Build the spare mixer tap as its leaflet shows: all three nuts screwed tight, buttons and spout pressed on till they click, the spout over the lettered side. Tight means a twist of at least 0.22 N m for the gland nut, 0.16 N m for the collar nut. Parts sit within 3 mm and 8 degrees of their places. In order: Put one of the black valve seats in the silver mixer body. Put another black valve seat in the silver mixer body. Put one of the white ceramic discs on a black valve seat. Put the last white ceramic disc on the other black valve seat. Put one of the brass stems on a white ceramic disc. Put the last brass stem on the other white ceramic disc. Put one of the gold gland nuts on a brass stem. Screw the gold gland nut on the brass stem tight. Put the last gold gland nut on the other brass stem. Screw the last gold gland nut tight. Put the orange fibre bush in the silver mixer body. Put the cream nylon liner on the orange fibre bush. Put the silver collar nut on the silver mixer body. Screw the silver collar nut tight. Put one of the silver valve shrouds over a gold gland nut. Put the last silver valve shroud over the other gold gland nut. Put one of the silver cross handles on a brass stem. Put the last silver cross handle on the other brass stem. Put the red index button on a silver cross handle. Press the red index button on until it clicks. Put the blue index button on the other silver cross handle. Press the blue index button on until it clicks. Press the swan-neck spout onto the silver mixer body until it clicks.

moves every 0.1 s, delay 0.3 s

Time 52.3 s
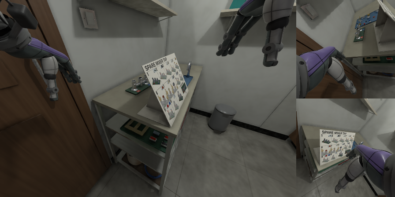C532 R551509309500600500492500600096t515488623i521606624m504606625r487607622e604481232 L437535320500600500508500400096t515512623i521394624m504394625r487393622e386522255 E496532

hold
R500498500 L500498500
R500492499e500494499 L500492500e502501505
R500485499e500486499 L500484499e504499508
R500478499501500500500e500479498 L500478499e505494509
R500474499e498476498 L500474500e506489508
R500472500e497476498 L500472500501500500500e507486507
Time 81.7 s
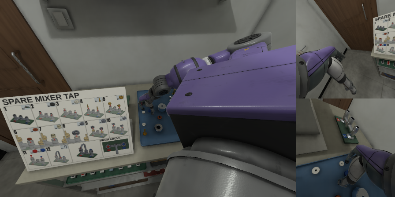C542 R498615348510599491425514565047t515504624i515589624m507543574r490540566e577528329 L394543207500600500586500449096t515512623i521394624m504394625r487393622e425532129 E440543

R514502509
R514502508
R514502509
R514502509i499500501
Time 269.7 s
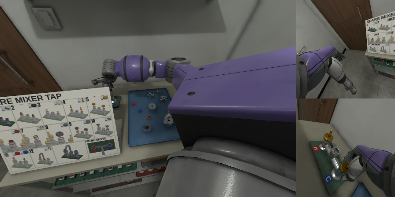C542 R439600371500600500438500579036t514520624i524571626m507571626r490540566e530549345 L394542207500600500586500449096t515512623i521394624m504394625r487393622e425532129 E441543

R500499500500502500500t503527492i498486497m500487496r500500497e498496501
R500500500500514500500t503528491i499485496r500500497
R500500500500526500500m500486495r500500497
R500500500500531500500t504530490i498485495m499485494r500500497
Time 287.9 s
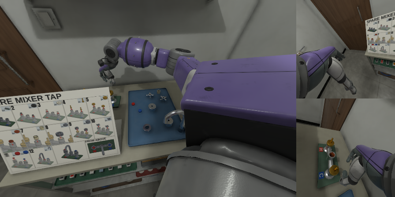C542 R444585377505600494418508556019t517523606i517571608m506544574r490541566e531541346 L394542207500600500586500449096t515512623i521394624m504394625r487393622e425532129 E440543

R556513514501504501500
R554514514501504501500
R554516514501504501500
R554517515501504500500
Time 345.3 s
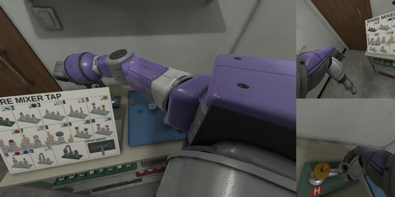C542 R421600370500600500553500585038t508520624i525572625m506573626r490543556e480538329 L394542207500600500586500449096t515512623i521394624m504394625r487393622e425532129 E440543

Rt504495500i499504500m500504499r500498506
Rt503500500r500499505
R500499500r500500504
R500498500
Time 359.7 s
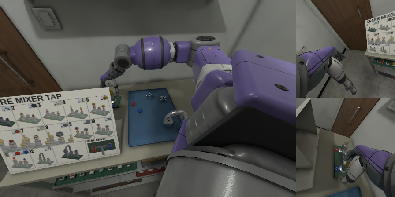C542 R457585352500600500407500536056t515511624i524583626m506582626r490540566e554532342 L394543207500600500586500449096t515512623i521394624m504394625r487393622e425532129 E441543

R556506483499488499500e550512466
R555506483499489499500e547512462
R555506483499488500500e545511456
R556508482499487499500e540510454
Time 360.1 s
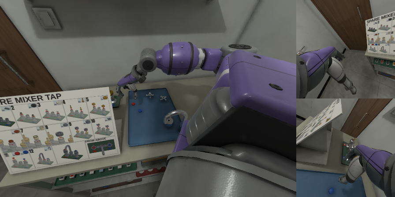C542 R476586346500600501403500522056t515511624i524583626m506582626r490540566e572534333 L394542207500600500586500449096t515512623i521394624m504394625r487393622e425531129 E440542

R556510482499486499500e535510452
R555511483500485499500e531508451
R554515484500485500500e525507452
R551518484499485499500e519508457
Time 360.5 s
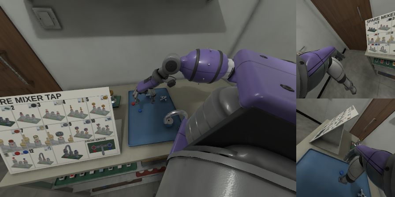C542 R499589339500600500400500505056t515511624i524583626m506582626r490540566e590539316 L394542207500600500586500449096t515512623i521394624m504394625r487393622e425532129 E440543

R547526486499487499500
R537532489499489499500
R524531493499493499500e504498488
R511524497500496499500e501492500
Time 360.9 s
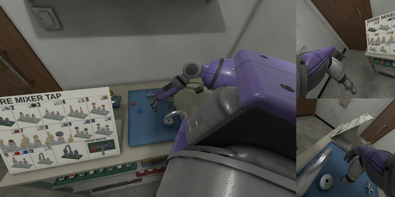C542 R522597332499600500402500483056t515511624i524583626m506582626r490540566e602544293 L394542207500600501586500449096t515512623i521394624m504394625r487393622e425532129 E440543

R502513500e500491505
R500506500
R500501501500500500500
hold
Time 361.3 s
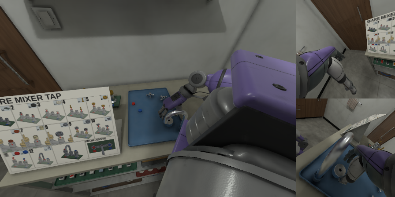C542 R528606330500600500403500476056t515511624i524583626m506582626r490540566e603543290 L394542207500600500586500449096t515512623i521394624m504394625r487393622e425532129 E440543

R500500500
hold
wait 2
R500506499
R499512498
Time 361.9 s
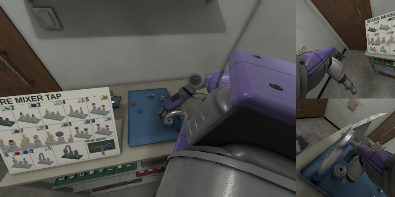C542 R528608330500600500403500476056t515511624i524583626m506582626r490540566e603542291 L394542207500600500586500449096t515512623i521394624m504394625r487393622e425532129 E440543

R499515498
R500515499e499499504
R500511500e499494506
R500507500e498493507
R500504500e500495503
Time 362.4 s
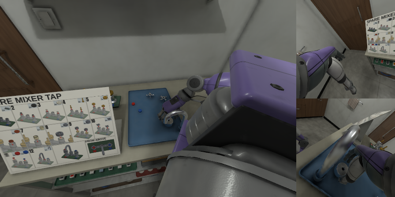C542 R528612329500600500403500476056t515511624i524583626m506582626r490540566e603543292 L394542207500600500586500449096t515512623i521394624m504394625r487393622e425532129 E440543

R500502500
hold
Rt500503500i500497500m500497500
Rt500505500i500495500m500494500
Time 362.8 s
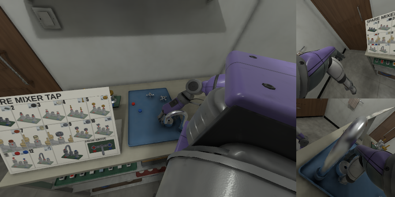C542 R528615329500600500403500476056t515511624i524583626m506582626r490540566e602541293 L394542207500600500586500449096t515512623i521394624m504394625r487393622e425532129 E441543

Rt500505500i500495500
Rt500504500i500495500m500494500
Rt500504500i500494500m500494500
Rt500504500i500494500m500494500
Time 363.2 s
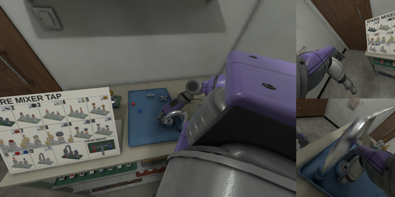C542 R528615329500600500403500476051t515514625i524580626m506579626r490540566e602541294 L394542207500600500586500449096t515512623i521394624m504394625r487393622e425532129 E440543

Rt500500499i499499500m500498499
Rt500506499i499498499m500498498
Rt501511498i499497499m500496498r500500497
Rt501514498i500495499m500494498
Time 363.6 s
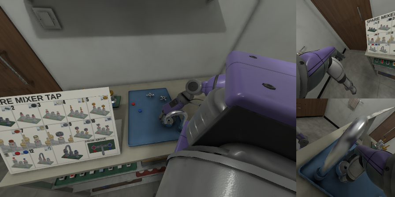C542 R528615329500600500403500476043t515516625i524574626m506573626r490540566e602541294 L394542207500600500586500449096t515512623i521394624m504394625r487393622e425532129 E440543

Rt501512499m500494499r500500497
Ri499494499r500500497
Ri499494499
Rr500500497
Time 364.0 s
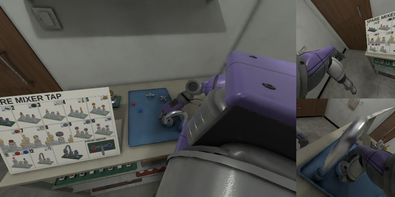C542 R528615329500600500403500476041t515517624i524574625m506573625r490540563e602541294 L394542207500600500586500449096t515512623i521394624m504394625r487393622e425532129 E440543

hold
R500499500r500501497
R500496500
R499491500
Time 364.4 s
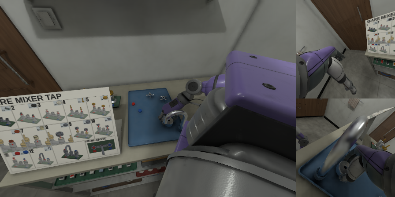C542 R528615329500600500403500476041t515517624i524574625m506573625r490540560e602541294 L394542207500600500586500449096t515512623i521394624m504394625r487393622e425532129 E440543

R494483503500501500500t500512498r500501498
R486476507500503500500
R474474512500506500500
R464476517500508500500e488495529
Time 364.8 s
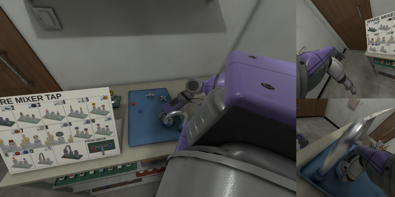C542 R528614329500600500403500476041t515517624i524574625m506573625r490541557e603540293 L394542207500600500586500449096t515512623i521394624m504394625r487393622e425532129 E440543

R457478521500512500500e484496535
R455480522500515500500e481496536
R453480522500516501500e476496538
R452482522500515501500e474495538
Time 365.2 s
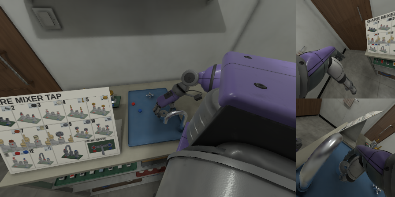C542 R518604334500600500401500483041t515517624i524574625m506573625r490542556e600537301 L394542207500600500586500449096t515512623i521394624m504394625r487393622e425532129 E440543

R452482523501514501500e470495538
R453484523500513500500e467498537
R453483523500513500500e464499535
R453484522501513500500
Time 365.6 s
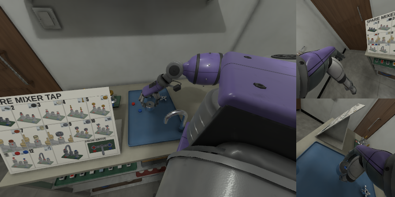C542 R499596343500600499400500504041t515517624i524574625m506573625r490542556e591535316 L394542207500600500586500449096t515512623i521394624m504394625r487393622e425532129 E440543

R453484522501512500500
R453484523501512500500
R454485523501514500500
R454486522501515501500
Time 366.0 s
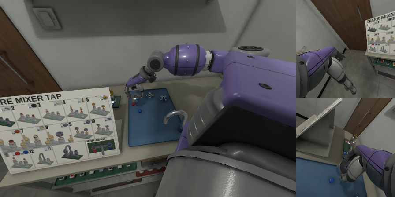C542 R477588353500600499403501524041t515517624i524574625m506573625r490542556e571534334 L394543207500600500586500449096t515512623i521394624m504394625r487393622e425532129 E440543

R454487522500516501500
R455489522500517500500
R457494521501513500500
R460498520501509500500e457495507
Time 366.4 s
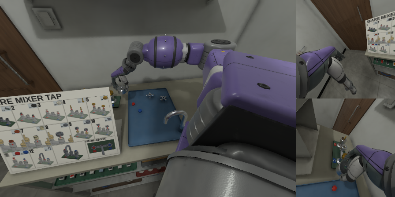C542 R460583361500600499408501540041t515517624i524574625m506573625r490542556e557532341 L394542207500600500586500449096t515512623i521394624m504394625r487393622e425532129 E440543

R473506514501505500500
R488511507501503500500
R498511503
R501505501
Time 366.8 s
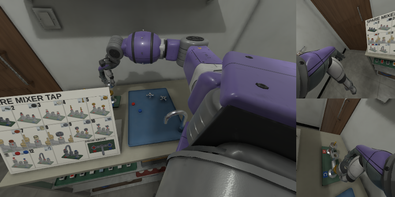C542 R442580369500600499417501556041t515517624i524574625m506573625r490542556e537531346 L394542207500600500586500449096t515512623i521394624m504394625r487393622e425532129 E440543

hold
hold
R500501500
hold
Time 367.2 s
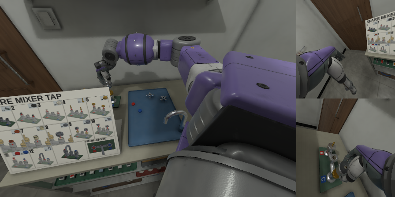C542 R439583371500600499419500558041t515517624i524574625m506573625r490542556e533531346 L394542207500600500586500449096t515512623i521394624m504394625r487393622e425532129 E440543

hold
hold
R500502500t502512498r500501500
R500504501
R500507501
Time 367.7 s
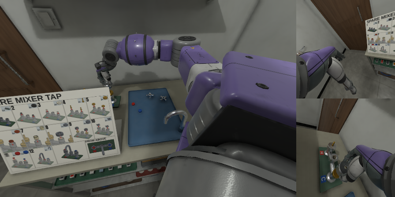C542 R439583371500600500419500558041t515517624i524574625m506573625r490542556e533531346 L394542207500600500586500449096t515512623i521394624m504394625r487393622e425532129 E440543

R500508500
R500512500
R500515500
R500519500
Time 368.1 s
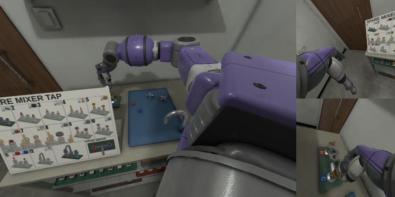C542 R439585372500600500419500558041t515518624i524574625m506573625r490543556e533532346 L394542207500600500586500449096t515512623i521394624m504394625r487393622e425532129 E440543

R500520500
R500519500
R500517500
R500513500
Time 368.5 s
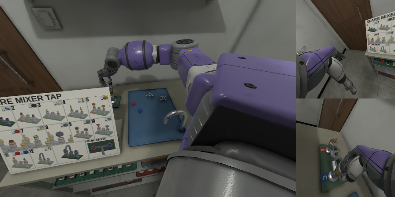C542 R439592372500600500419501558041t516518624i524574625m506573625r490543556e533534346 L394542207500600500586500449096t515512623i521394624m504394625r487393622e425532129 E440543

R500508500t500509499i500496500m499495499
R500503500t500503500i500499500m500498500
R500501500t500499500i500501500m500501500
Rt500499500
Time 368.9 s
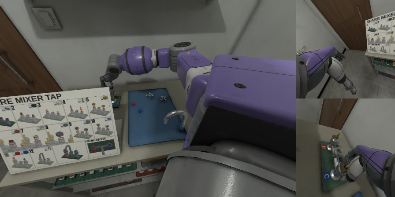C542 R439598372500600500419500558041t515518624i524574625m506573625r490543556e532536346 L394542207500600500586500449096t515512623i521394624m504394625r487393622e425532129 E440543

Rt500498500i500502500m500502500
Rt500498500i500502500m500503500
Rt500496500i500505500m500506500r500499502
Rt500498500r500499505
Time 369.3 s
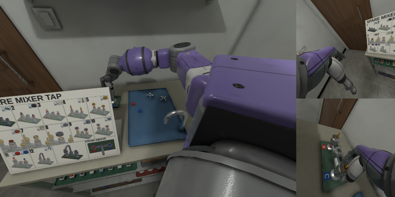C542 R439599372500600500419500558045t515516625i524576626m506575626r490543556e532536346 L394542207500600500586500449096t515512623i521394624m504394625r487393622e425532129 E440543

Rr500497506
Rr500498506
Rr500499505
R500496500
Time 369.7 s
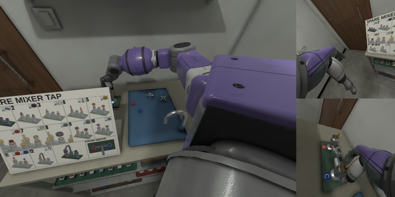C542 R439599372500600500419500558053t515513625i524580626m506581626r490541560e532536346 L394542207500600500586500449096t515512623i521394624m504394625r487393622e425532129 E440543

R500491500r500500502
R500489500
R501491500
R500495500
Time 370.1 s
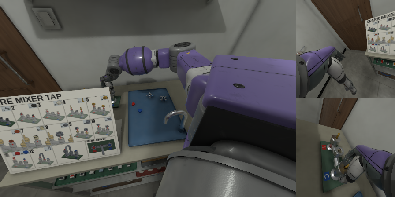C542 R439597372500600500419500558053t515513625i524581626m506581626r490540565e532536346 L394542207500600500586500449096t515512623i521394624m504394625r487393622e425532129 E440543

hold
hold
hold
R500490500e502494500
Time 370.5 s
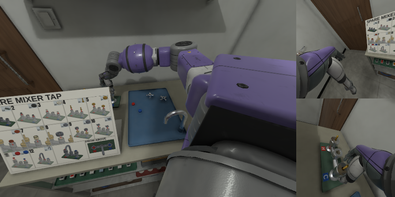C542 R439595372500600500419500558053t515513625i524581626m506581626r490540566e533535346 L394542207500600500586500449096t515512623i521394624m504394625r487393622e425532129 E440543

R501480500e503491500
R501474502500502500500e502491500
R501476504500504500500e501493500
R501480506500507500500
R502486507500511500500
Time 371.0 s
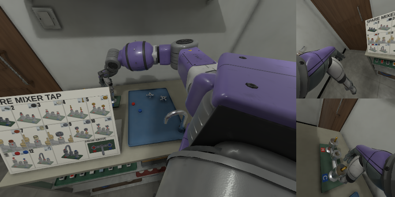C542 R439591372500600500419500558053t515513625i524581626m506581626r490540566e533533346 L394542207500600500586500449096t515512623i521394624m504394625r487393622e425532129 E441543

R502487509500514500500
R503489510500516500500
R503489510500515500500
R503491508500512499500
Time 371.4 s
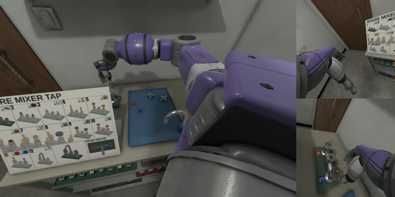C542 R440582374500600500425500566053t515513625i524581626m506581626r490540566e533531346 L394542207500600500586500449096t515512623i521394624m504394625r487393622e425532129 E441543

R502494505501507499500
hold
hold
R500500500500500500500
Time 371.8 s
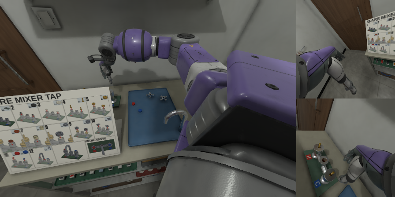C542 R441578378500600499440500580053t515513625i524581626m506581626r490540566e531529346 L394542207500600500586500449096t515512623i521394624m504394625r487393622e425532129 E440543

hold
B502503496
B504507489
B507512481
B510516473
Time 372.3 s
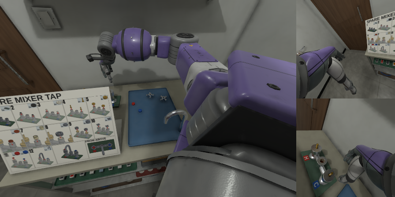C542 R441577378500600500442500582053t515513625i524581626m506581626r490540566e531529346 L394542207500600500586500449096t515512623i521394624m504394625r487393622e425532129 E441543

B514521465
B516525458
B519529453
B520532448
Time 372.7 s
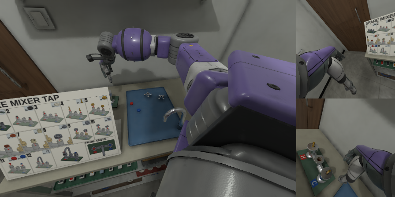C542 R441577378500600500442500581053t515513625i524581626m506581626r490540566e530529347 L394542207500600500586500449096t515512623i521394624m504394625r487393622e427532129 E440543

B523535442
B524536439
B525537438
B526538436
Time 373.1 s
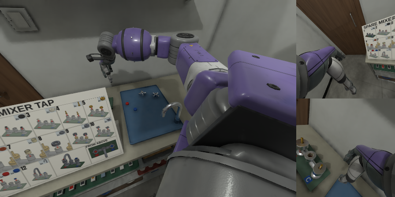C542 R441577378500600500442500581053t515513625i524581626m506581626r490540566e530529347 L394542207500600500586500449096t515512623i521394624m504394625r487393622e428532128 E440543

B526538435
B525537437
B523536440
R501501501 B523535442
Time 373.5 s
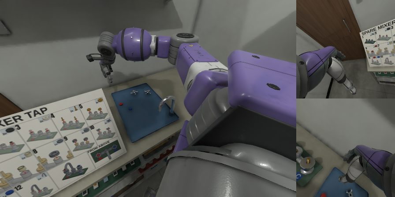C542 R441577378500600500442500581053t515513625i524581626m506581626r490540566e530529348 L394542207500600500586500449096t515512623i521394624m504394625r487393622e429532128 E440543

B521532446
B519529452
B516525458
B513521464
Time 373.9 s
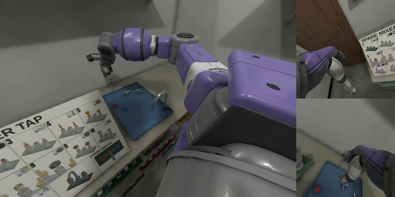C542 R441577378500600500442500581053t515513625i524581626m506581626r490540566e530529348 L394542207500600500586500449096t515512623i521394624m504394625r487393622e428532129 E440543

B510517472
B508513480
B505508487
hold
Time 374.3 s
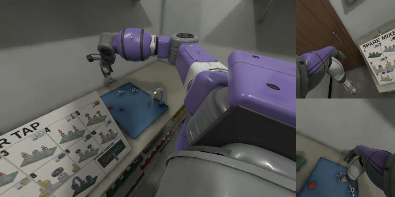C542 R441577378500600500442500581053t515513625i524581626m506581626r490540566e531529347 L394542207500600500586500449096t515512623i521394624m504394625r487393622e427532129 E441543

hold
hold
hold
hold
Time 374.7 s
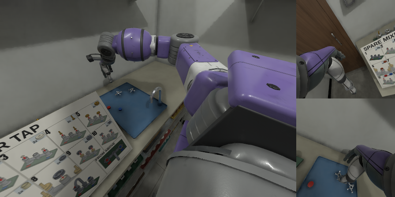C542 R441577378500600500442500581053t515513625i524581626m506581626r490540566e531529346 L394542207500600500586500449096t515512623i521394624m504394625r487393622e425532129 E441543

E503500
E521500
E552498
E585496
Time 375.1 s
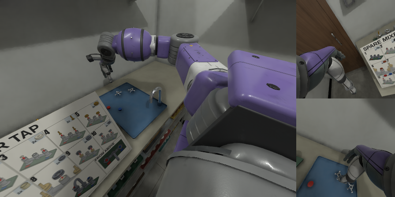C542 R441577378500600500442500581053t515513625i524581626m506581626r490540566e531529346 L394542207500600500586500449096t515512623i521394624m504394625r487393622e425532129 E441543

E609495
E612495
E595496
E561497
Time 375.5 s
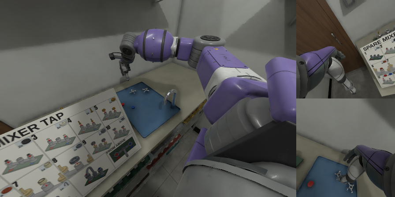C542 R475577387500600500461500592053t515513625i524581626m506581626r490540566e555529337 L392542230500600500573500432096t515512623i521394624m504394625r487393622e405532148 E453542

hold
hold
hold
hold
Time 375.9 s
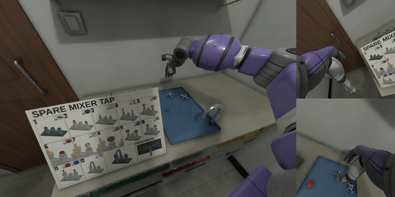C541 R535578385500600500498500600053t515513625i524581626m506581626r490540566e591530309 L400543269500600500543500410096t515512623i521394624m504394625r487393622e382532188 E475541

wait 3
Rt500497501i499504501m500495498
Rt500490501i497512501m499478487
Rt500482500i495518500m499466469
Rt500480498i494518498m500472461
Rt500486497i494512497m501486469
